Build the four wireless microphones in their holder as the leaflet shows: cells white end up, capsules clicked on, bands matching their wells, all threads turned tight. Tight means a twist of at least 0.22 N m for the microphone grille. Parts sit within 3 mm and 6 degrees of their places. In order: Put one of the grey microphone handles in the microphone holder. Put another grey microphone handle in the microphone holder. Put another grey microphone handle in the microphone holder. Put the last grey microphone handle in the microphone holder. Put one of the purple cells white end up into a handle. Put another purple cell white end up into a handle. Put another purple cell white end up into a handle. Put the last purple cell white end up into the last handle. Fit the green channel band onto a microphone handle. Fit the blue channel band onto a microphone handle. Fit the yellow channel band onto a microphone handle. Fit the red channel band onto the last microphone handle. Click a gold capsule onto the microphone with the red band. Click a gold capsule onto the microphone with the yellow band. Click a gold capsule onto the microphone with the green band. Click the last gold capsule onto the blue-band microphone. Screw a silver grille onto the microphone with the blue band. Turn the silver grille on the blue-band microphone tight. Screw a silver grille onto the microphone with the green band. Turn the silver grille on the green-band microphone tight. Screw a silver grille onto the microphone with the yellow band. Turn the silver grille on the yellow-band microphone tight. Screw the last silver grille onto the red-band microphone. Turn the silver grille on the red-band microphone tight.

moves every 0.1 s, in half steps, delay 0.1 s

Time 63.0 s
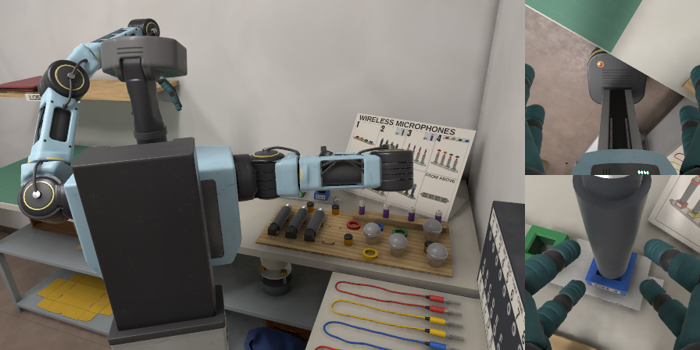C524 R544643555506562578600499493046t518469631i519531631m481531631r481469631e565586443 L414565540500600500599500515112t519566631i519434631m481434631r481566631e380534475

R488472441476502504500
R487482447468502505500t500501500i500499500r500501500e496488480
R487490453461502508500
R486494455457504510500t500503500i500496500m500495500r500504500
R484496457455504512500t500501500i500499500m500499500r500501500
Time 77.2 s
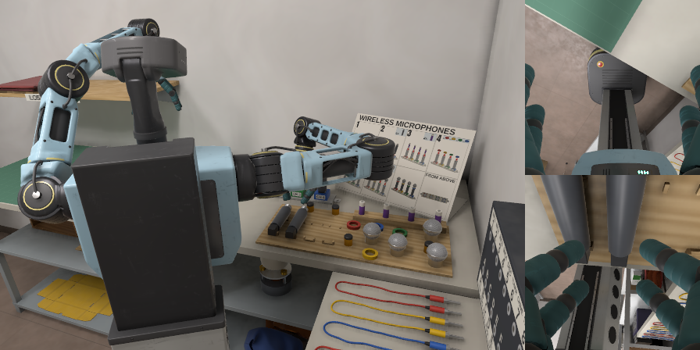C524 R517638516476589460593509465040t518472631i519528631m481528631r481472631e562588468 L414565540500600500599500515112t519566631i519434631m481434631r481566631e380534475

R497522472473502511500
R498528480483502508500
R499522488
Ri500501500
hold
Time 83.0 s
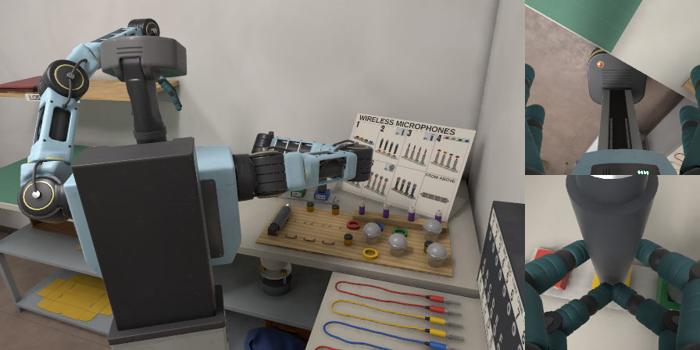C524 R501635575514562577598500482028t519478630i519522631m481505626r481495626e554597485 L414565540500600500599500515112t519566631i519434631m481434631r481566631e380534475

hold
R500500496
hold
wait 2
R498500498
R498504498
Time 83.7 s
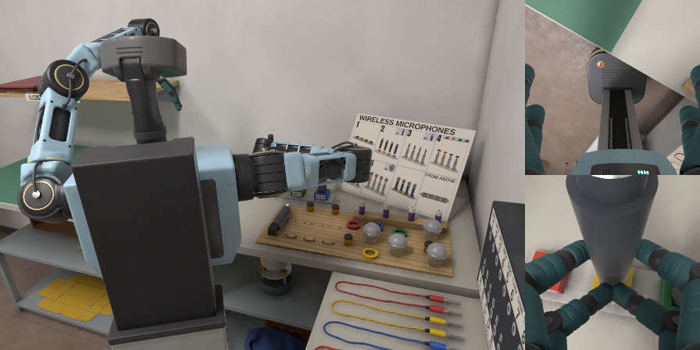C524 R501637576514561578598500483028t519478630i519522631m481505626r481495626e553598485 L414565540500600500599500515112t519566631i519434631m481434631r481566631e380534475

R498508498500498500500
R498510496
R500510496
R500510498
R498510498
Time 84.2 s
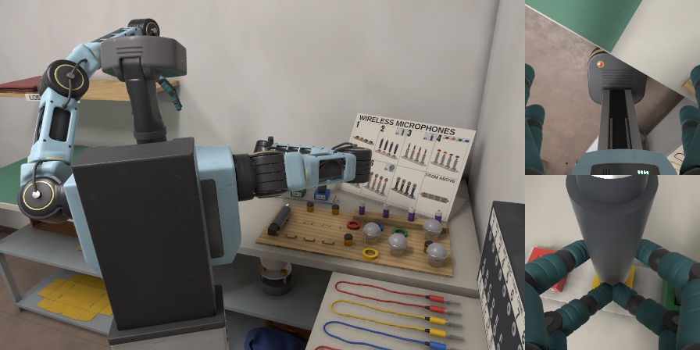C524 R501639575513561578599500483028t519478630i519522631m481505626r481495626e553599485 L414565540500600500599500515112t519566631i519434631m481434631r481566631e380534475

R498510498
R498510496
R498510496
R498510498
R500512498
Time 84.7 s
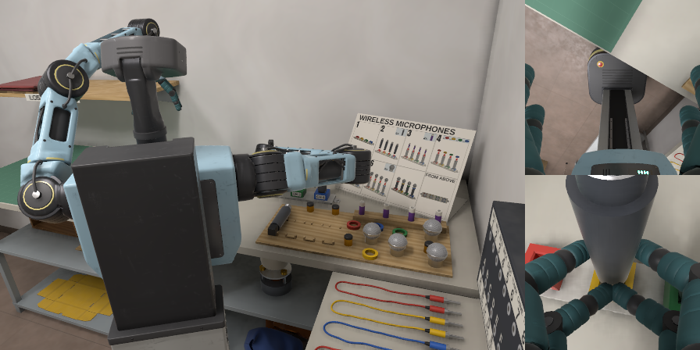C524 R501642576513561578599500483028t519478630i519522631m481505626r481495626e553599485 L414565540500600500599500515112t519566631i519434631m481434631r481566631e380534475

R500512498
R498510496
R498508496
R498508498
R498506498
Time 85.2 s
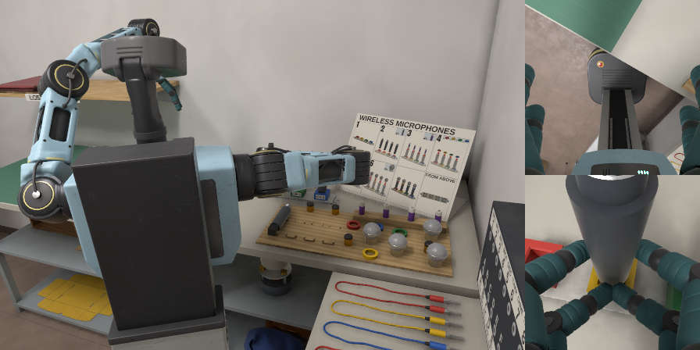C524 R501645576513561578599500483028t519478630i519522631m481505626r481495626e553600485 L414565540500600500599500515112t519566631i519434631m481434631r481566631e380534475

R498504498
Rt500512496i500481493m500491495r500509495
Rt499500500i500501500m500501500r500501500
Rt500498500i500502500m500502500r500498500
Rt500496500i500504500m500504500r500496500
Rt500490500i500509500m500516502r500484502
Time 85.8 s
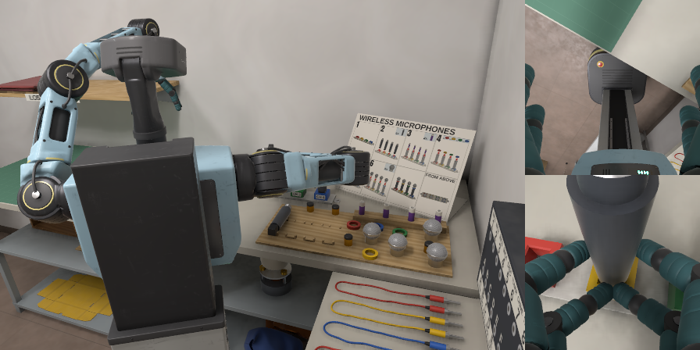C524 R501646576513561578599500483032t518477630i519524631m481507626r481493627e553601485 L414565540500600500599500515112t519566631i519434631m481434631r481566631e380534475

Rt500489501i500509500m500519504r500481504
Rt500495501i500504500m500518504r500482504
Rt500500501m500512502r500488502
Rm500507501r500493501
Rr500496501
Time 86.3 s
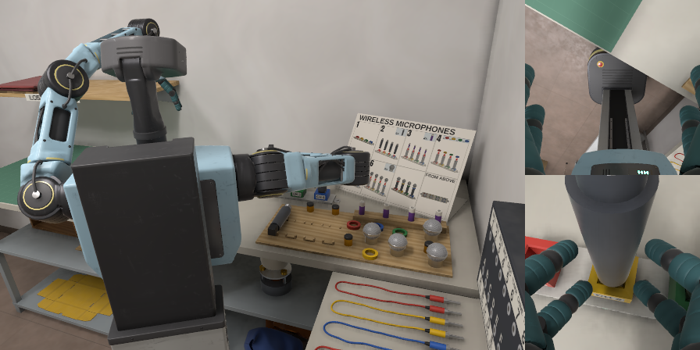C524 R501646576513561578599500483048t518467631i519532631m481527630r481474630e553601485 L414565540500600500599500515112t519566631i519434631m481434631r481566631e380534475

Rr500497501
hold
hold
R496490484
R495480470
R492470457
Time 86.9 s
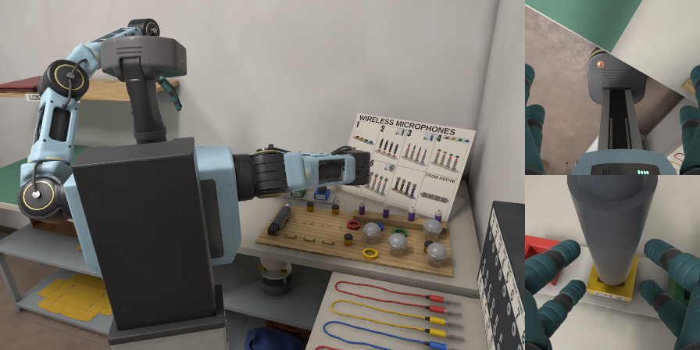C524 R501645574513561578599500484047t518469631i519531631m481530631r481469631e553601485 L414565540500600500599500515112t519566631i519434631m481434631r481566631e380534475

R491466451
R491468453
R492474463
R496484476
hold
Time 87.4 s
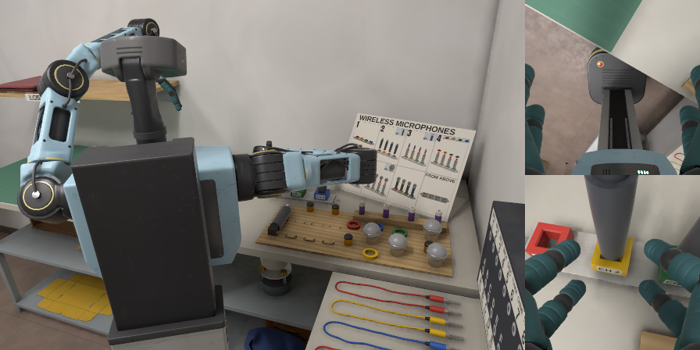C524 R499639565513561578599500484047t518469631i519531631m481530631r481469631e556598481 L414565540500600500599500515112t519566631i519434631m481434631r481566631e380534475

hold
R498498498
hold
R498496498 L498498496
R498490498e498490504 L498492496
R498480498e498478504 L498482496e502486504
R500466498e498464502 L498468496e502470504
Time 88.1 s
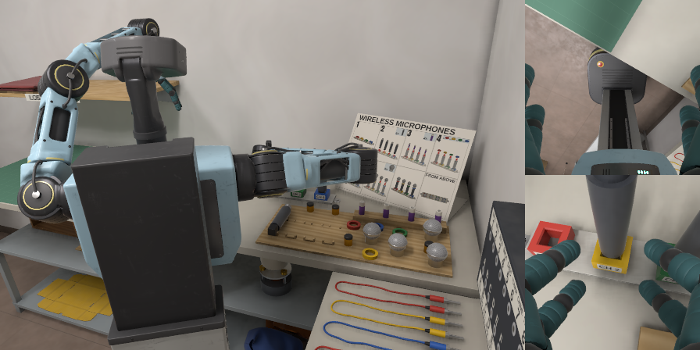C524 R499638564513561578599500483047t518469631i519531631m481530631r481469631e556597480 L414564540500600500599500515112t519566631i519434631m481434631r481566631e380534475

R500452498e500456502 L498454496e504458504
R498440496e500450502 L498440496e509456505
R498438496e500450502 L498438496e509456505
R498442498e498450502 L498444498e507456505
R500448498e498452502 L498450498e502454504
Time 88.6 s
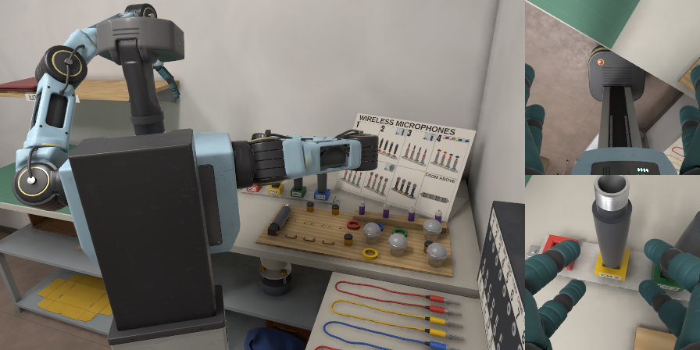C524 R499627564513561578599500483047t518469631i519531631m481530631r481469631e556587481 L414554540500600500599500515112t519566631i519434631m481434631r481566631e381525475

R498450498e498452502 L498450498e502452504
R498450498e498450502 L498450496e500452502
R498450498e498452502 L498452496e500452502
R500450498e498452502 L498452496e500452502
R500448496e500450502 L498450496e502452504
